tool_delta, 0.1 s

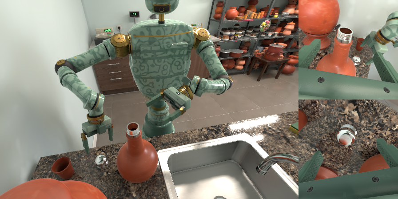R -240 543 394, -4 96 -28, 67 23 70, 106. L 19 359 400, -84 20 -50, -51 0 86, 104. Camera 655, -2 60 80, 100 3 0

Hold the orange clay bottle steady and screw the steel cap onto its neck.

R498496520491505500490 L482496528500500500494
